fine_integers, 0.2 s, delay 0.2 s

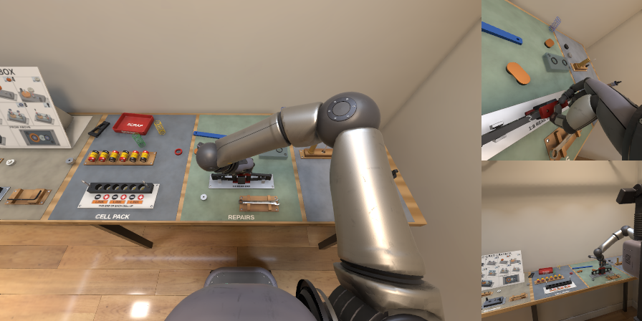R 446 -4 68, 0 0 -100, 50 -87 0, 1, tips 15 29 90, 15 47 92, 6 37 53, -8 36 48. Base. Head 0 56. Camera 122 -1 620, 56 0 -83, 0 -100 0
44626,-442,6802,30344,8062,63,90,1532,2874,9017,1543,4724,9160,569,3723,5344,-833,3557,4757,0,0,0,12,9761

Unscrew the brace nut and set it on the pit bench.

44690,-405,6755,22691,21697,70,19,1546,3443,8734,1662,4151,8841,569,3681,5371,-831,3561,4748,-18,-9,-1,-4,9737
